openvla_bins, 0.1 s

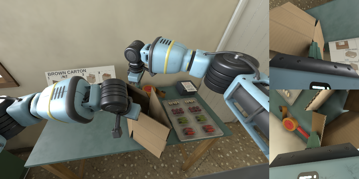R 20 -12 599, 8 67 74, -34 72 -61, 0. L -22 113 475, 16 47 87, -93 -22 28, 0. Base. Head -9 40. Camera 620, 0 -77 -64

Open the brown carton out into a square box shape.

127 134 129 128 128 128 0 128 131 130 131 128 127 0 128 128 128 128 128
